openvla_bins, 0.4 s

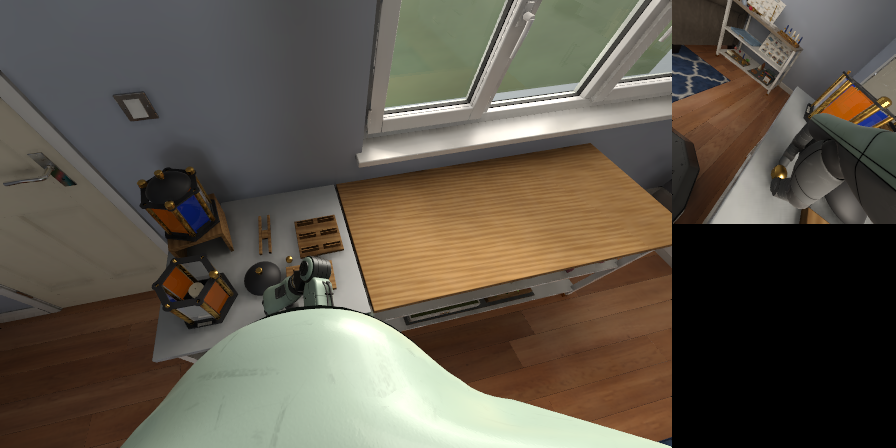R -173 294 902, -1 58 82, -98 17 -13, 8, tips 20 37 148, 21 77 150, 8 52 88, -13 49 78. Base. Camera 1667, 0 -57 -82

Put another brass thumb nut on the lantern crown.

120 113 111 128 130 131 0 128 128 128 128 128 128 128 128 124 128 128 126 128 128 128
